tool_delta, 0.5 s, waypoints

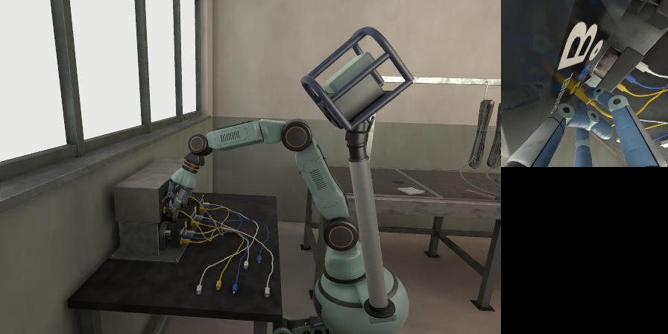R -277 422 1068, -41 89 -18, 91 39 -12, 19, tips 0 29 103, 12 4 149, -12 2 149. Base. Camera 599, 1 24 97, 100 -3 0

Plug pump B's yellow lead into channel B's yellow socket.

R500500501501500500515t500500500i510506500m489506499 B500500500
